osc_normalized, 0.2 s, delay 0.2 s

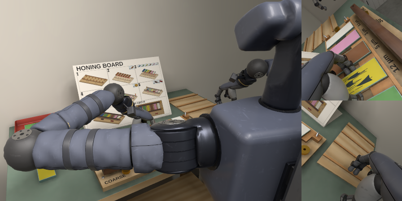R 483 -149 79, 0 0 -100, 95 32 0, 50, tips 14 14 124, 23 79 125, 6 79 125, -10 40 66, -21 39 60. L 397 238 20, 1 0 -100, -31 95 0, 50, tips 15 -14 124, 24 -79 126, 7 -78 125, -10 -40 66, -22 -39 60. Base. Camera -305 355 496, 89 -19 -41, -20 -98 1

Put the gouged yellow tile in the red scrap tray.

[0.000, 0.000, 0.000, 0.000, 0.000, 0.000, -0.04, 0.000, 0.000, 0.000, 0.000, 0.000, 0.000, 0.000, 0.000, 0.000, 0.000, 0.000, 0.000, 0.000, 0.000, 0.000, 0.000, 0.000, 0.000, 0.000, 0.000, 0.000, 0.35, 0.006, -0.069, -0.012, -0.005, 0.025, -0.005, 0.004, 0.053, -0.013, 0.000, 0.001, -0.018, 0.005, -0.001, -0.014, 0.000, 0.000, 0.000]
